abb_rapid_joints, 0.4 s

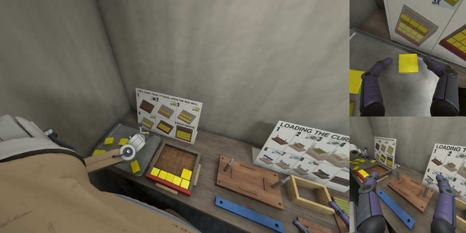R joints -17 31 23 102 -63 21 110, 359 -275 259, 63 77 -14, 77 -63 -1, 126, tips 0 -74 146, 0 74 147. L joints -4 31 -25 83 28 -44 139, 406 496 52, 59 47 -66, 62 -79 0, 70, tips 0 43 146, 0 -43 147. Torso joints 678. Base. Head 33 45. Camera 81 44 730, 59 39 -71, 55 -84 0
T_ROB_R: MoveAbsJ [-16.9,30.5,22.9,102.1,-63.0,20.8,110.5], vmax, fine, tool0;
T_ROB_R: g_MoveTo 126.1;
T_ROB_R: Set_thumb [0.0,-74.4,146.1];
T_ROB_R: Set_index [0.0,73.6,146.7];
T_ROB_L: MoveAbsJ [-4.1,31.5,-25.0,83.1,28.1,-44.1,139.4], vmax, fine, tool0;
T_ROB_L: g_MoveTo 69.7;
T_ROB_L: Set_thumb [0.0,43.3,146.1];
T_ROB_L: Set_index [0.0,-43.0,146.7];
Set_torso [677.9];
Set_base [0.0,0.0,0.0];
Set_head [33.0,44.9];

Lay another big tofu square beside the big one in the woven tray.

T_ROB_R: MoveAbsJ [-16.9,30.6,22.9,102.0,-63.0,20.8,110.5], vmax, fine, tool0;
T_ROB_L: MoveAbsJ [-2.2,28.7,-25.8,76.7,28.4,-40.2,139.8], vmax, fine, tool0;
T_ROB_L: g_MoveTo 58.4;
T_ROB_L: Set_thumb [0.0,37.3,146.1];
T_ROB_L: Set_index [0.0,-38.0,146.7];
